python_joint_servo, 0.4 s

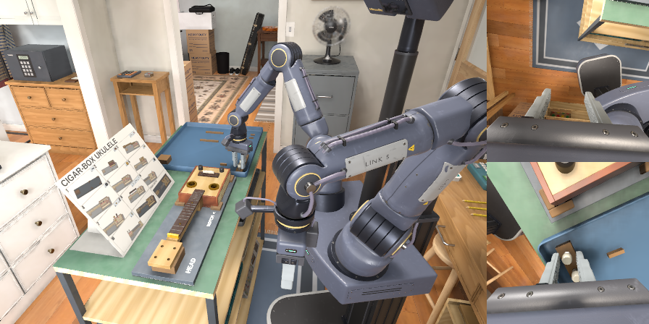R joints 19 21 -26 112 -11 37 -85, 303 -450 890, 0 0 -100, 77 -63 0, 28. L joints 35 -8 26 107 -16 78 -23, 301 319 1114, 1 -1 -100, -30 -96 1, 58. Torso joints 523. Base. Camera 436 727 1606, -11 -85 -51, -99 14 -2
right.servo_j([0.329, 0.363, -0.451, 1.955, -0.189, 0.644, -1.480])
right.gripper.move(0.028)
left.servo_j([0.609, -0.146, 0.447, 1.875, -0.277, 1.354, -0.410])
left.gripper.move(0.058)
torso.move(0.523)
base.move(0.000, 0.000, 0.000)

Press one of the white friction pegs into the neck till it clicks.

right.servo_j([0.330, 0.361, -0.450, 1.956, -0.188, 0.643, -1.481])
right.gripper.move(0.002)
left.servo_j([0.608, -0.145, 0.447, 1.875, -0.278, 1.354, -0.409])
